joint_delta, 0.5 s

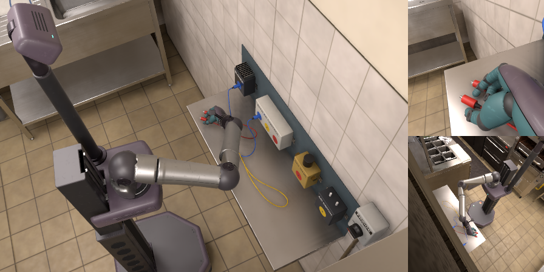R joints 16 105 67 78 -36 35 -26, 424 371 14, -63 32 -71, 46 89 0, 12, tips 15 28 124, 15 66 125, 7 44 74, -10 40 66, -22 39 60. Torso joints 832. Base. Camera 240 -713 1541, 8 54 -84, 96 -27 -9

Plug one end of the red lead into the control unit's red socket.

R500501499500499499499494t499504500i500495500m499500499r500500500l500500500 B500500500
